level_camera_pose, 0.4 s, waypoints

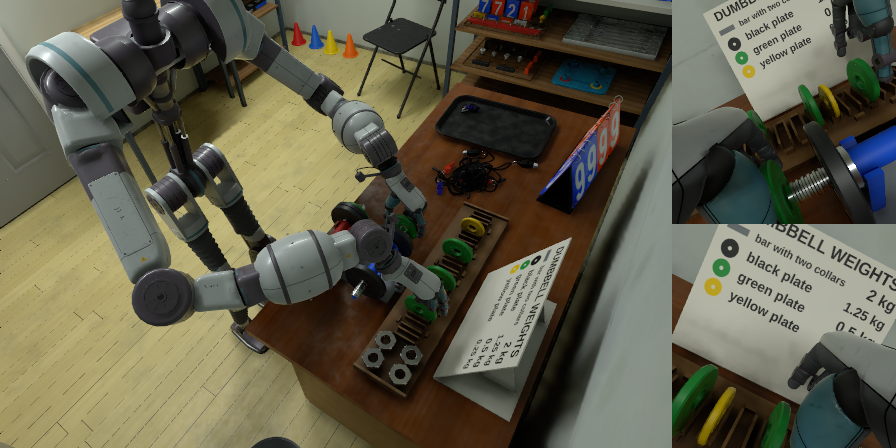R 131 981 582, 8 99 11, 82 0 -58, 72, tips 22 -5 154, 21 121 155, 9 54 93. L 116 999 840, -8 99 -11, -83 0 56, 58, tips 21 -4 154, 22 -108 155, 9 -56 79. Base. Camera 1090, -7 75 65, 100 9 0
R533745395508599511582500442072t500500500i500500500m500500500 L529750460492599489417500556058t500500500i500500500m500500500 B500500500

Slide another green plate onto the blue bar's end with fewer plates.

R533755396508599511582500442073i500499500 L524749453492599489417500556043t503458495i504541494
